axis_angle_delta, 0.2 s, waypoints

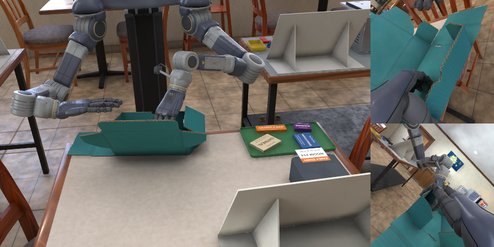R 496 -169 818, 1 55 -84, -17 83 54, 29, tips 55 104 74, 27 143 97, 4 153 102, -17 145 97, -40 123 85. L 485 57 775, -4 5 -100, -76 64 6, 79, tips 15 1 125, 21 -95 125, 4 -92 125, -13 -95 122, -28 -96 107. Base. Camera 1588 30 1428, -86 7 -50, 10 99 -4

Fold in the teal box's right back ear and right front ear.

right position: 0.2 0.0 -0.1; rotation: 0.12 0.99 0.00 0.1; gripper: 2.9; thumb: 0.0 0.0 0.0; index: 0.0 0.0 0.0; little: 0.0 0.2 -0.2
left position: -0.1 0.1 -1.2; rotation: 0.48 0.88 -0.01 2.6; gripper: 7.1; thumb: 0.0 -0.5 0.1; index: 0.0 0.6 0.1; middle: 0.0 0.2 0.1; ring: 0.0 0.8 0.0; little: 0.1 0.7 0.3
base: 0.0 0.0 0.0
